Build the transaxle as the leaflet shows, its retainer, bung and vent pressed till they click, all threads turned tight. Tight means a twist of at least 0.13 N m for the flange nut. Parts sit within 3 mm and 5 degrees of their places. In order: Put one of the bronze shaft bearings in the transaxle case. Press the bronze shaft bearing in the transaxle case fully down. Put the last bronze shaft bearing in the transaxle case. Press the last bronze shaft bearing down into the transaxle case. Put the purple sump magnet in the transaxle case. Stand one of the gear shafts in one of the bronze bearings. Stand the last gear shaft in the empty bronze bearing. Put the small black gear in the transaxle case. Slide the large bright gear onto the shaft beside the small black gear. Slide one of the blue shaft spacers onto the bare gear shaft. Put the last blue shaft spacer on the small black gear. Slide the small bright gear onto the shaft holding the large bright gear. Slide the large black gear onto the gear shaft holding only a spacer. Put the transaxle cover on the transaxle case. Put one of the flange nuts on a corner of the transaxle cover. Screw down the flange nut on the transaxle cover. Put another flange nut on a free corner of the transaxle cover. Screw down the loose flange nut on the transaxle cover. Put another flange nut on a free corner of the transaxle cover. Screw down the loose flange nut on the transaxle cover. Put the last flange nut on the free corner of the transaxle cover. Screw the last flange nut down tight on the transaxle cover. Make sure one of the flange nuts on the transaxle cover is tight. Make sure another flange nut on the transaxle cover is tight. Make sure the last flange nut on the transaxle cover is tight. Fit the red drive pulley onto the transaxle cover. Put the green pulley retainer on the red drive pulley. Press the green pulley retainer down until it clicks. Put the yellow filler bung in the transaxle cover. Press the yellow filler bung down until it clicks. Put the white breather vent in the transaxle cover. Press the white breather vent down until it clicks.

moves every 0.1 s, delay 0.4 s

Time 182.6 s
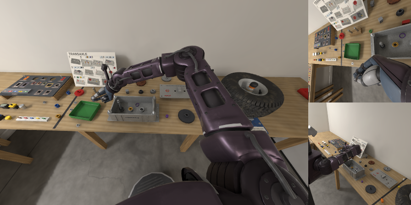C549 R424591335414524456493582556000t513536604i520542605m505541605r491535551l482534546e525541326 E480550

R504496530434541519500
R509505528435541518500
R513513525436541517500
R516519519439541516500
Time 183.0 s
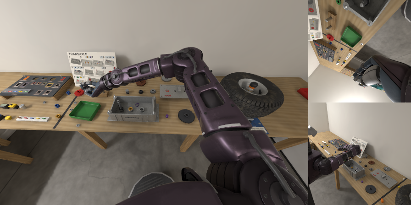C549 R415575344406477526470590470000t513536604i520542605m505541605r491535551l482534546e524542326 E480550

R518524511443540515500e498502500
R520528504445540514500e498501500
R519528498450538512500e497501500
R519527493455536510500e498501500
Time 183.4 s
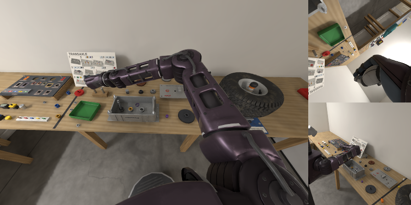C549 R420578359445514582422526443000t513536604i520542605m505541605r491535551l482534546e524543326 E480550

R517525489460534507500e498499499
R516522485465531505500e497501500
R513518484470527504500e498501500
R511515484475524502500e498501500
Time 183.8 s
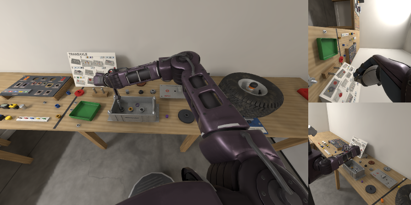C549 R429592362483572568402480496000t513536604i520542605m505541605r491535551l482534546e523545326 E480550

R509512486480520501500t501502499e497502500
R507508488485515500500e498500500
R505506490489510500500e498501500
R502502494494506500500e499500500
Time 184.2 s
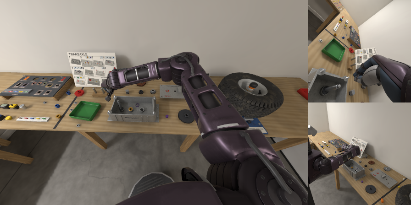C549 R437602356497597526415484550000t513536604i520542605m505541605r491535551l482534546e523545326 E480550

Rt500503499e499500500
R500499498
hold
hold
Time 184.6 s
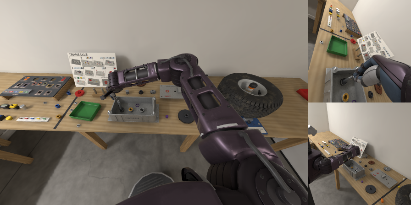C549 R440607350500600502430499571000t513535604i520542605m505541605r491535551l482534546e522546326 E480550

hold
Rt500496500i501505501m500506501r500499501l500500501
Rt500484501i502515502m500518502r500499503l501499502
Rt500476500i501522501m500524501r500499503l500499503
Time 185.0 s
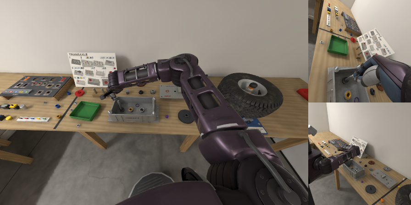C549 R441608350500600500431500573000t513535604i520542605m505541605r491535551l482534546e522546326 E480550

Rt500479500i500518500m500521500r500499503
Ri498513499r500500502
Rt500495500l500500501
Rt500499500i499503499m501501499r500500501
hold
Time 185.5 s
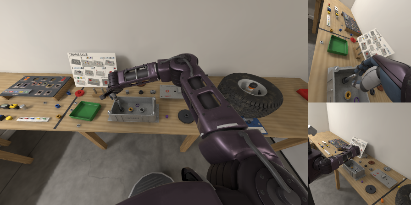C549 R441608350500600500431500573028t513519605i522558607m505560606r492534553l482533548e522546326 E480550

hold
hold
hold
B501502500
B503507500
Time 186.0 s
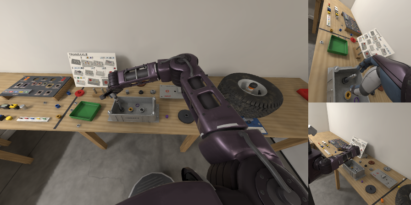C549 R441608350500600500431500573044t513511604i520567605m506568605r492534555l482533550e522546326 E480550

B506515500
B509523500
B513531500
B516539500
R498500500 B518545499
B520550499
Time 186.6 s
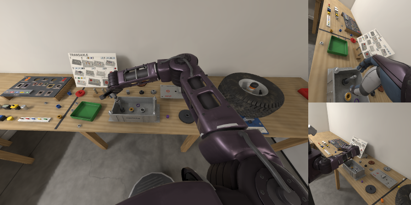C549 R440607350500600500431500573044t513511604i520567605m506568605r492534555l482533550e521546326 E480550

B522555500
B524558500
B525562499
B527565499
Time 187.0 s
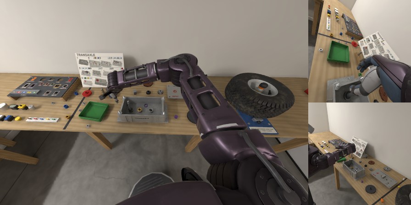C549 R440608349500600500431500573044t513511604i520567605m506568605r492534555l482533550e521546325 E480550

B527565500
B527566500
B525564499
B525562499
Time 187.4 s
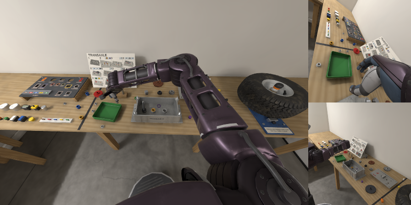C549 R440608350500600500431500573044t513511604i520567605m506568605r492534555l482533550e521546326 E480550

B524559500
B523555500
B521551500
B518545499
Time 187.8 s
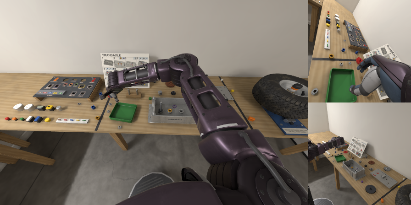C549 R441608350500600500431500573044t513511604i520567605m506568605r492534555l482533550e523546325 E480550

B516539499
B513532500
B510525500
B507518500
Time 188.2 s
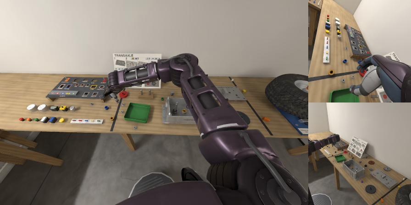C549 R441608350500600500431500573044t513511604i520567605m506568605r492534555l482533550e523546326 E480550

B504509500
hold
hold
hold
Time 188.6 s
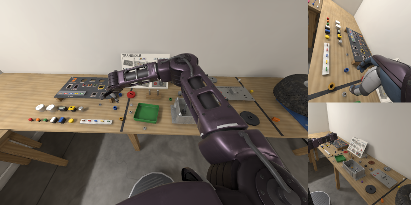C549 R441608349500600500431500573044t513511604i520567605m506568605r492534555l482533550e523546326 E480550

hold
hold
R498510498
R499522497
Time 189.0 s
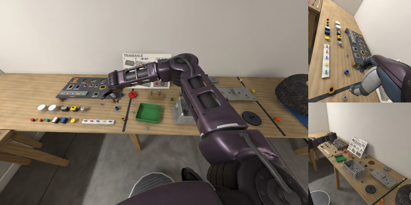C549 R441608350500600500431500573044t513511604i520567605m506568605r492534555l482533550e522546326 E480550

R499535497
R499544497
R499549496e493530496
R499550496e492531494
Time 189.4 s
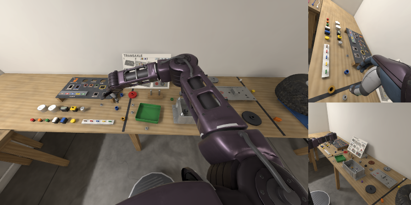C549 R441609350500600500431500573044t513511604i520567605m506568605r492534555l482533550e522547326 E480550

R499545496500499500500e490528494
R499539496
R499531496
R499524498
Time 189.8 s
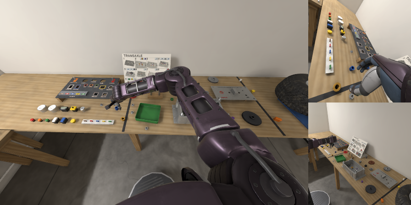C549 R440627349500600500431500573044t513511604i520567605m506568605r492534555l482533550e519558325 E480550

R500517498
R499510498
R500506499
R500503499
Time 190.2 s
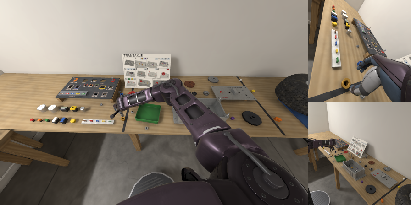C549 R440644348500600500431500572044t513511604i520567605m506568605r492534555l482533550e516569322 E480550

R500501499
hold
hold
hold
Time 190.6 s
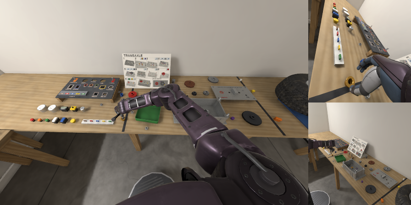C549 R440649347500600500431500572044t513511604i520567605m506568605r492534555l482533550e515573320 E480550

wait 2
R501508500
R502516500
R501520499
R500519499
R500514499
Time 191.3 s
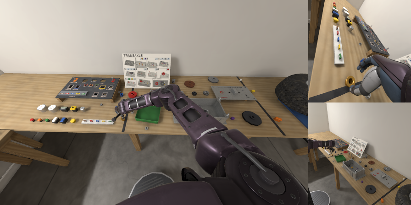C549 R440650348500600500431500572044t513511604i520567605m506568605r492534555l482533550e515573320 E480550

R500510499
R500507499
R499504499e496500498
hold
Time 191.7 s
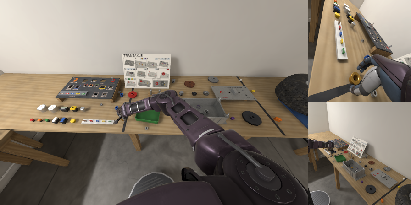C549 R441658348500600500431500572044t513511604i520567605m506568605r492534555l482533550e513579318 E480550

hold
hold
Rt500512500i500488500m500489500
R500500499m500488500
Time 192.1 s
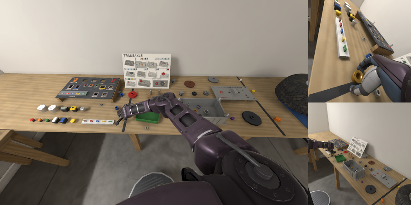C549 R441661348500600500431500572044t513511604i520567605m506568605r492534555l482533550e512581316 E480550

Rt500508500i500492500m500492500
Rt500505499m499499499
Rt501511498i499496499m499497499r500500498l501500498
Rt501517496i499492498m499493498
Rt501512497i499493498m500495499r500500497
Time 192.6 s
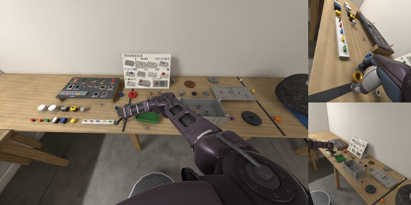C549 R441661348500600500431500572028t513519604i520559605m506560605r492534555l482533550e512581316 E480550

Rt501511496i499491497m500493498l500500498
Rt501512497i499490498r500500498
Ri499491498m500493498r500500498l500500498
Rt501513496r500500498l501501498
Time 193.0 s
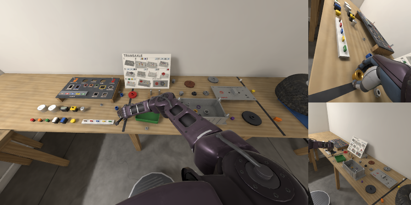C549 R441661348500600500431500572018t513525604i520557605m505556604r492534554l482533548e512581316 E480550

R500494499r500500498
R500485499t501512496i499493498m500495498r500500498l500501498
R500474498t501510497r500501498
R500464498i499494498
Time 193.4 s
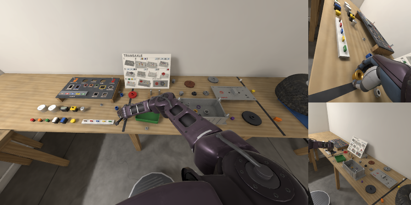C549 R441661348500600500431500572017t513525604i520555605m505555604r492533551l482533546e512581316 E480550

R500461499m500496498r500501499l500501499e509473512
R499463499r500501499e507473510
R499470498t501511497m500495498
R499475499t501514496i498492498m500494498
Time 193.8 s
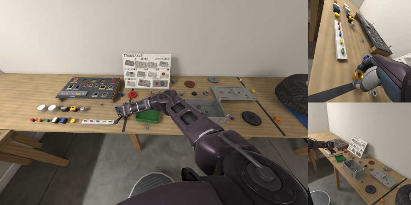C549 R441656348500600500431500572017t513525604i520555605m505555605r492534549l482534544e514577318 E480550

R500481499m500493498r499501499
R500488499
R499492499i499491497
R499495499
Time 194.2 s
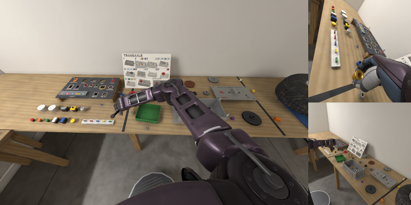C549 R441641348500600500431500572017t513525604i520555605m505555604r492535548l482535543e517567323 E480550

hold
Rt501513496i499493498m500494498
R500499498
hold
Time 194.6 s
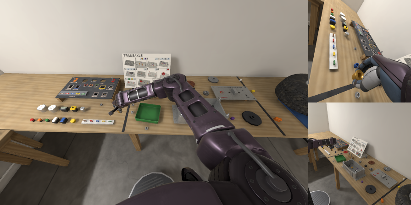C549 R441635348500600500431500572017t513525604i520555605m505555605r491536547l482535543e519563324 E480550

hold
Rt501512496 B499498500
B497491500
Rt501511497 B493482500
B489472500
B485463500
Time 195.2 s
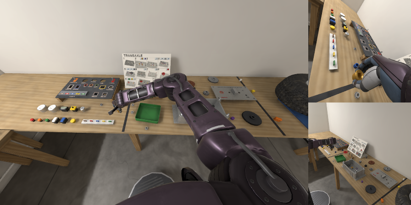C549 R441634348500600500431500572017t513525604i520555605m505555605r491536547l482535543e519563324 E480550

B482455500
B479450500
B477444500
B477441500
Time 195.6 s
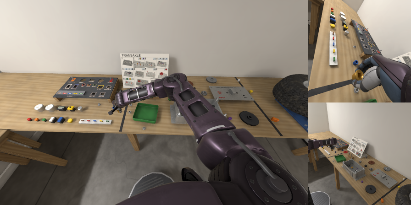C549 R441634348501600500431501572017t513525604i520555605m505555605r491536547l482535543e521563324 E480550

B476438500
B475438499
B475439499
B477442500
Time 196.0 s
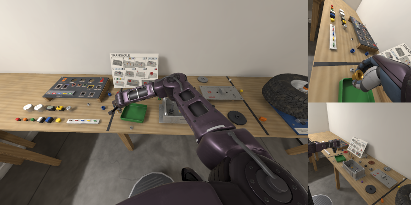C549 R441634348500600500431500572017t513525604i520555605m505555605r491536547l482535543e519563324 E480550

B478445500
B480450500
B483456500
B486465500
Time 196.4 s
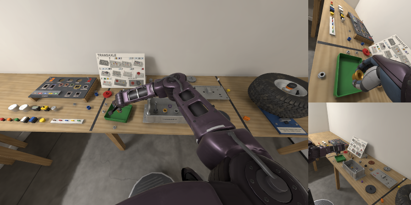C549 R441634348500600500431500572017t513525604i520555605m505555605r491536547l482535543e518563324 E480550

B489473500
B493482500
B497492500
hold
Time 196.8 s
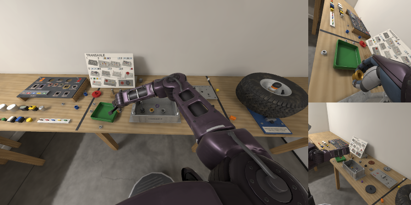C549 R440634348500600500431500572017t513525604i520555605m505555605r491536547l482535543e517563324 E480550

hold
hold
hold
hold
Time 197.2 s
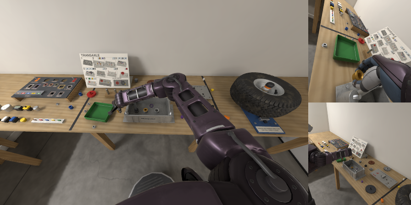C549 R440634348500600500431500572017t513525604i520555605m505555605r491536547l482535543e517563324 E480550

hold
hold
hold
hold
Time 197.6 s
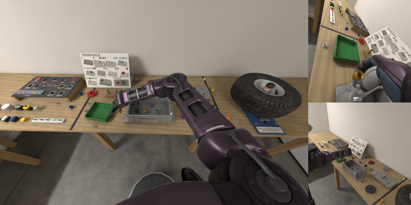C549 R441634348500600500431500572017t513525604i520555605m505555605r491536547l482535543e519563324 E480550

hold
R505489500
R511480501501501500500
R524478504502503500500
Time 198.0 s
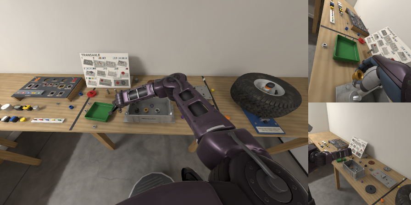C549 R441634348500600500431500572017t513525604i520555605m505555605r491536547l482535543e519563324 E480550

R537481507502505499500
R547486509502506499500e542487503
R550492510502506499500e544490500
R550498510503506499500e541495498
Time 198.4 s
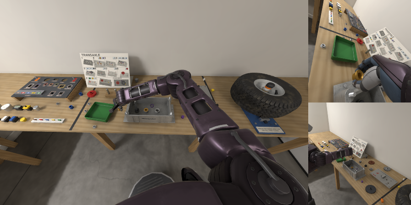C549 R444629349500600501431499573017t513525604i520555605m505555605r491536547l482535543e522560325 E480550

R548505509503506499500e540501495
R546514509502506499500e537506493
R544522509502505499500e530512492
R543527508502505499500e527514491
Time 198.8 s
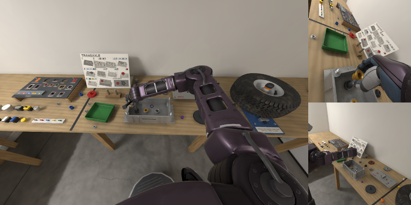C549 R464625353501600504438497578017t513525604i520555605m505555605r491536547l482535543e538556326 E480550

R541527508502505499500i498494499m500494497
R537524507502505499500
R533521506502504499500
R525518504502503499500
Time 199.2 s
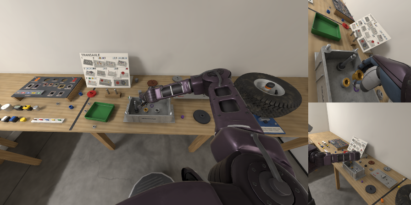C549 R484631358502600507444495583017t513525604i520555605m505555605r491536547l482535543e554558324 E480550

R518516503501502499500t500510497
R509513501
R503509500501501500500
R500506499
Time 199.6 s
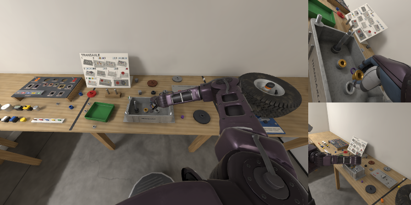C549 R499642361504599510450494586017t513525604i519555605m505555604r491536547l482535543e563563319 E480550

R499503499t500511497
hold
Rt500512497
hold
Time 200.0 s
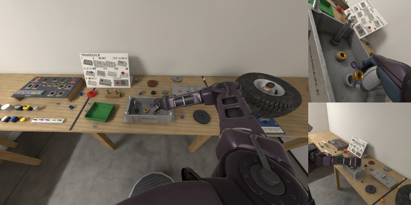C549 R503647362505599511452493587018t513524604i519555605m505555604r491536547l482535543e565567318 E480550

hold
Rt501511497
hold
hold
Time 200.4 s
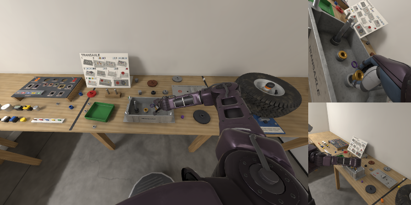C549 R503647362505599511452493587017t512525604i519555605m505555604r491536547l482535543e565568318 E480550

hold
Rt500510497
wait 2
R500504500i500495498
R500509501
R500509501t501512497i499494498
R500507500t501514496i499493498m500493497
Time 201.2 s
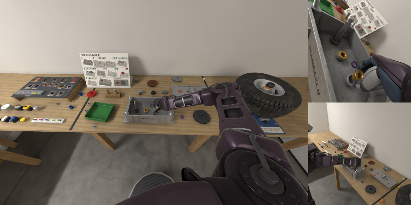C549 R503647362505599511452493587018t512524604i519555605m505555604r491536547l482535543e565568318 E480550

R499505499t501515496e497500501
R499503499m500492497
hold
hold
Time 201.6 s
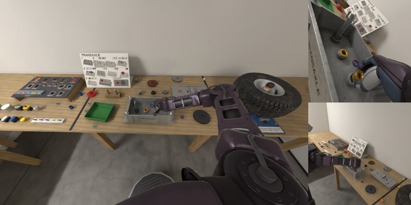C549 R503651363505599511452493587017t512525604i520555605m505555604r491536547l482535543e564570317 E480550

R499495499
R499490499t502513496m500493497
R500489499
R500491499t502512496i499494498
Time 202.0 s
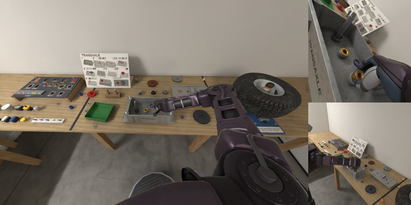C549 R503652363505599511452493587017t512525604i520554605m505555604r491536547l482535543e563570318 E480550

R499494499
R499496499
Rt501514496i498493498
Ri498492498
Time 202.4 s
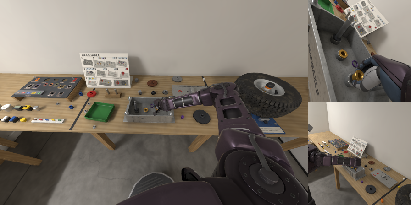C549 R503649363505599511452493587017t513525604i520555605m505555604r491536547l482535543e564568318 E480550

R500499499m500492497
hold
hold
hold
